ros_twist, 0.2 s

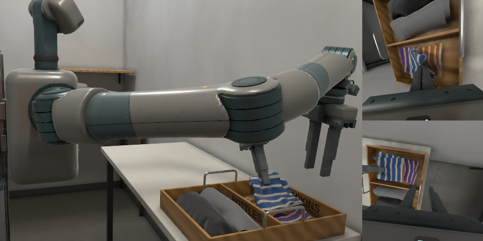R 658 -422 208, 0 9 -100, 0 -100 -9, 42. L 684 -189 93, 0 -49 -87, 0 87 -49, 3. Base. Camera 10 -1048 445, 40 90 -16, 92 -40 4

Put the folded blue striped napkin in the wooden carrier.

right_twist: {linear: {x: 0.000, y: 0.000, z: 0.000}, angular: {x: 0.00, y: 0.00, z: 0.00}}
right_gripper: {position: 0.042}
left_twist: {linear: {x: -0.001, y: 0.021, z: -0.013}, angular: {x: -0.04, y: -0.03, z: 0.00}}
left_gripper: {position: 0.000}
cmd_vel: {linear: {x: 0.000, y: 0.000}, angular: {z: 0.00}}
